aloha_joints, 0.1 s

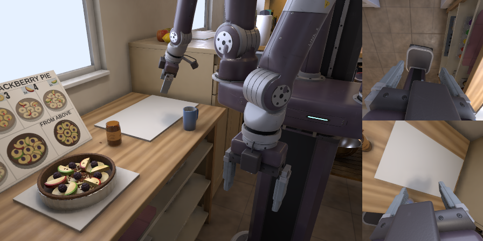R joints 105 1 47 116 -5 -11 -51, -25 -534 194, -10 -45 -89, -72 -58 37, 82. L joints -33 19 40 98 0 23 32, 349 2 143, 0 0 -100, 0 -100 0, 94. Torso joints 779. Base. Camera 781 128 502, -74 -53 -42, -58 81 0
[-0.570, 0.337, 0.700, 1.707, 0.003, 0.398, 0.567, 1.00, 1.826, 0.012, 0.814, 2.029, -0.095, -0.189, -0.894, 0.87, 0.779, 0.000, 0.000, 0.000]

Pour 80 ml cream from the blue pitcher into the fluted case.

[-0.572, 0.337, 0.699, 1.707, 0.001, 0.398, 0.571, 1.00, 1.936, 0.169, 0.659, 2.090, -0.284, -0.039, -1.028, 0.87, 0.779, 0.000, 0.000, 0.000]
